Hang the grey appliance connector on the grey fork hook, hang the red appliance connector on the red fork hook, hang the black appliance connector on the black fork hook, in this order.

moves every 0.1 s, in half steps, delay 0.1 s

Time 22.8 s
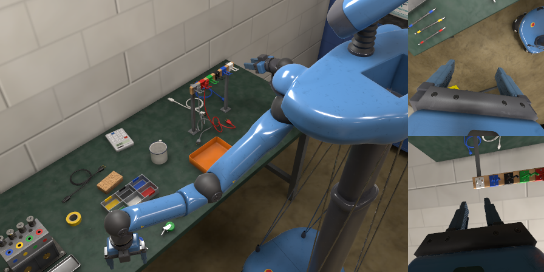C544 R551788669439539569427506432038e634805579 L431806417499600503599500516094e497764457

B493521475
B492525471
B492528467
B491531463
B490533460
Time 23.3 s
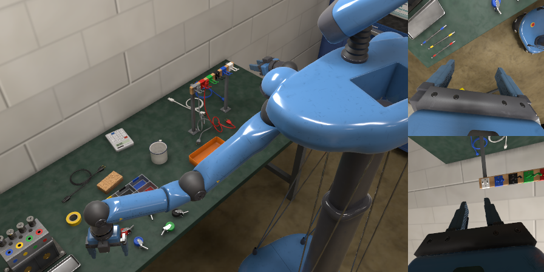C544 R558788665446539575421506439038e632805568 L414806426500600503600500506094e484764460

B489536458
B489538455
B488540452
B488542450
B487543450
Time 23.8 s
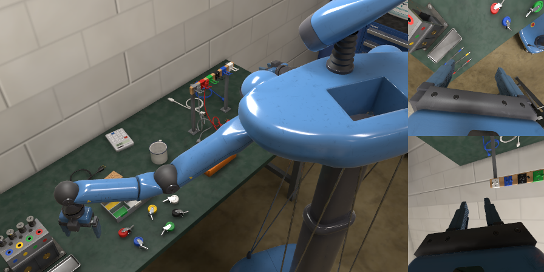C544 R570788658459539582412506454038e627805550 L388807446500600503599500490094e462764469

R498500500 B487543449
B487544448
B488544448
B488543449
B488542450
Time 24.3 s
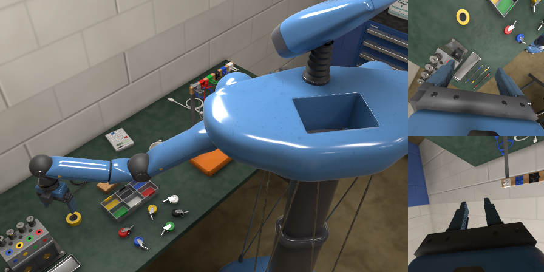C544 R581788647476539589404506472038e616805530 L362807475501600503596500470094e439764482

B488541451
B488540453
B488538455
B489535458
B490533461
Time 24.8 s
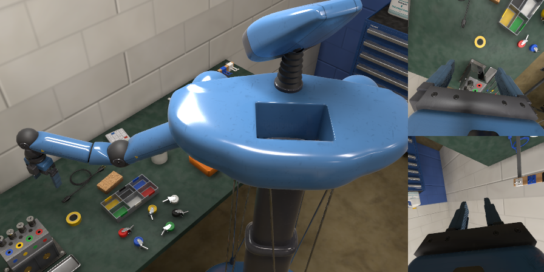C544 R590788635493539592401506490038e603805513 L343807506502600503589500453094e421764499

B491530464
B492527467
B493524472
B493520476
B494516480
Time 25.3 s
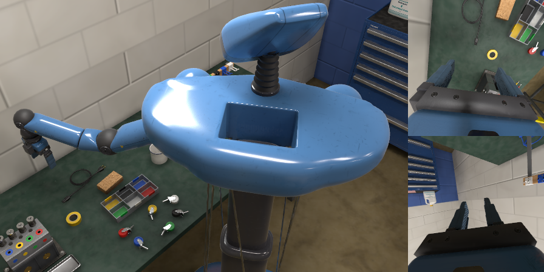C544 R595788626505539592400506503038e592805503 L333807531502600503582500442094e409764514

B496513485
B497509490
B498505494
hold
hold
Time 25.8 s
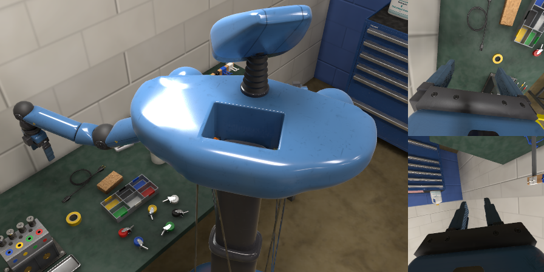C544 R597788622510539591401506508038e588805500 L330807541502600503578500438094e405764519

hold
hold
hold
hold
R500502500 L500502500
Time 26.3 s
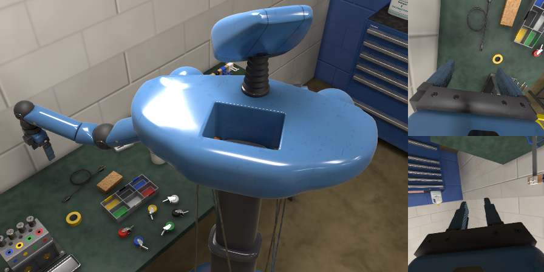C544 R598788622510539591401506508038e588805500 L331807541502600503578500438094e405764519

R500510500e500510500 L500510500e500510500
R502524500e500524500 L500522500e500524500
R500536500e500536500 L500534500e500536500
R500544500e500542498 L500544500e500542500
R500550500e500544494 L500552500e502546500
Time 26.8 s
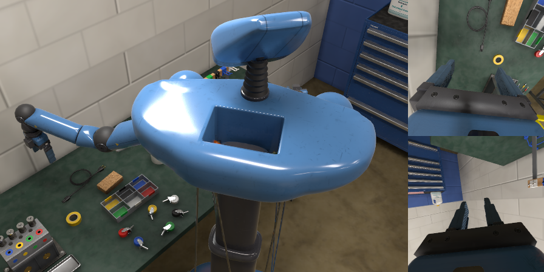C544 R597793622510539591401506508038e588810499 L331812541502600503578500438094e405769519

R500546500e500542496 L500548500e502544500
R500540498e500540500 L500540500e500542500
R500538498e500540500 L500538500e500540500
R500540500e500540500 L500538500e500540500
R500540500e500540500 L500538500e500540500
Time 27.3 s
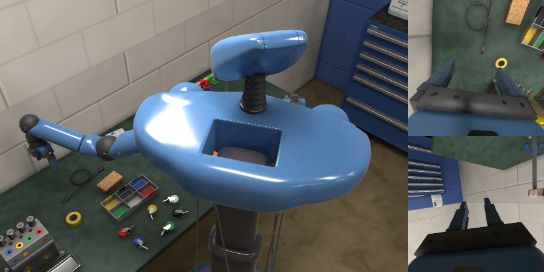C544 R597806622510539591401506508038e587822499 L331824541502600503578500438094e405780519

R500538500e500540500 L500538500e500540500
R500538500e500540500 L500538498e500540500
R500538500e500540500 L500540498e500540500
R500538500e500540500 L500538500e500540500
R500540500e500540500 L500538500e500540500
